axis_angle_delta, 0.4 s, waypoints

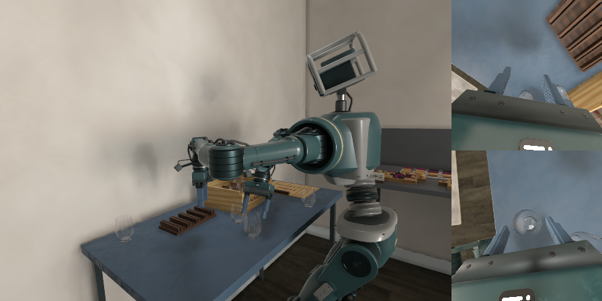R 272 228 892, -4 48 -88, 100 8 0, 76. L 401 369 958, 0 0 -100, 56 -83 -1, 64. Base. Camera -258 988 1281, 65 -75 -15, -76 -65 -4

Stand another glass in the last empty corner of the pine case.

right position: 0.1 0.0 -0.5; rotation: -0.85 -0.10 -0.51 0.1
left position: 0.0 0.0 0.0
base: 0.0 0.0 0.0
